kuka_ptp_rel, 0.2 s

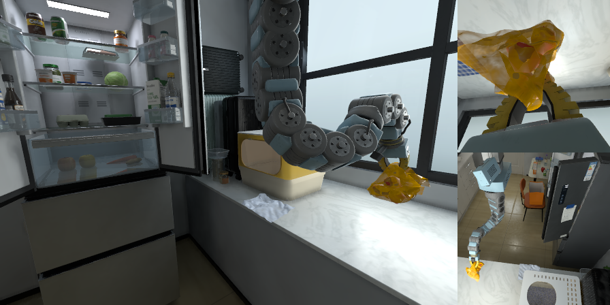R joints 26 1 15 34 38 -35 -6, 559 -154 966, 45 -2 -89, -11 99 -8, 0. Torso joints 408. Base. Camera -316 -420 1191, 54 82 -18, 83 -55 -3

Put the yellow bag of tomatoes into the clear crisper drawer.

PTP_REL {A1 -0.22, A2 -0.06, A3 0.10, A4 -0.10, A5 -0.07, A6 0.19, A7 -0.02}
SET_torso({t1 6.9})
